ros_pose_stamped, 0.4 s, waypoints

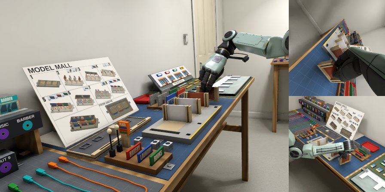R 481 -367 72, 40 -16 -90, 42 91 2, 0, tips 19 47 149, 30 67 150, 7 66 150, -13 50 70. Base. Camera 523 670 281, 24 -95 -21, -97 -23 -10
pose: {position: {x: 0.4811, y: -0.3666, z: 0.0716}, orientation: {x: 0.212, y: 0.952, z: -0.037, w: 0.216}}
gripper: {position: 0.0001}
thumb: {thumb_x: 0.0194, thumb_y: 0.0471, thumb_z: 0.1489}
index: {index_x: 0.0301, index_y: 0.0667, index_z: 0.1496}
middle: {middle_x: 0.0075, middle_y: 0.0659, middle_z: 0.1502}
ring: {ring_x: -0.0134, ring_y: 0.0499, ring_z: 0.0696}
base: {forward: 0.0000, left: 0.0000, turn_left: 0.000}

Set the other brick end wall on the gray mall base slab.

pose: {position: {x: 0.4995, y: -0.3206, z: 0.1297}, orientation: {x: 0.208, y: 0.953, z: -0.031, w: 0.217}}
gripper: {position: 0.0003}
thumb: {thumb_x: 0.0205, thumb_y: 0.0608, thumb_z: 0.1444}
index: {index_x: 0.0289, index_y: 0.0604, index_z: 0.1472}
middle: {middle_x: 0.0075, middle_y: 0.0597, middle_z: 0.1477}
ring: {ring_x: -0.0134, ring_y: 0.0507, ring_z: 0.0679}
